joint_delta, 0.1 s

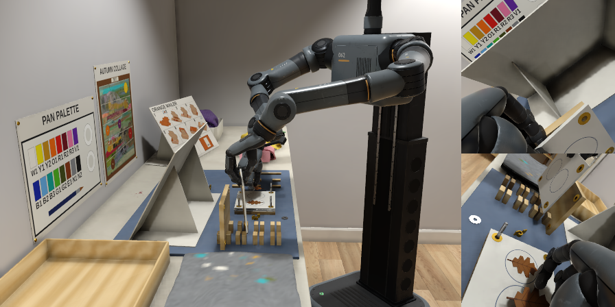R joints 55 40 -85 96 30 -42 55, 566 9 58, 0 0 -100, 81 59 0, 16, tips 17 23 108, 26 67 109, 6 44 73, -13 40 64. L joints 64 55 -68 73 86 -43 -3, 729 232 185, 0 -1 -100, -84 54 0, 0, tips 17 -39 123, 24 -54 125, 6 -53 124, -13 -51 121. Torso joints 735. Base. Camera 1276 1236 557, -44 -86 -26, -89 46 -2

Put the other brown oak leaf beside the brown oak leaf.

R497500500498499504500499t500500499i500500499m500500500r500500500 Lt505466482i498523488m500509496r501505498 B500500500
